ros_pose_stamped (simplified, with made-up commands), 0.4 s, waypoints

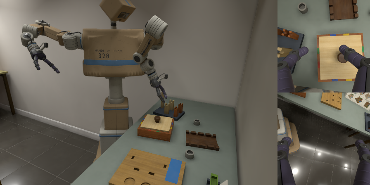R 228 -369 382, 46 58 -67, 89 -33 32, 126, tips 0 -74 146, 0 74 147. L 245 312 196, 19 46 -87, 93 -37 0, 62, tips 0 40 146, 0 -39 146. Base. Camera 1258 63 596, -94 8 -33, 8 100 1
right_pose: {position: {x: 0.2283, y: -0.3691, z: 0.3817}, orientation: {x: -0.713, y: -0.573, z: -0.394, w: 0.090}}
right_gripper: {position: 0.1261}
right_thumb: {thumb_x: 0.0000, thumb_y: -0.0744, thumb_z: 0.1461}
right_index: {index_x: 0.0000, index_y: 0.0736, index_z: 0.1467}
left_pose: {position: {x: 0.2453, y: 0.3122, z: 0.1964}, orientation: {x: -0.800, y: -0.540, z: -0.215, w: 0.144}}
left_gripper: {position: 0.0624}
left_thumb: {thumb_x: 0.0000, thumb_y: 0.0399, thumb_z: 0.1463}
left_index: {index_x: 0.0000, index_y: -0.0392, index_z: 0.1461}
base: {forward: 0.0000, left: 0.0000, turn_left: 0.000}

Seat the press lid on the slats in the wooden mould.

finished: true
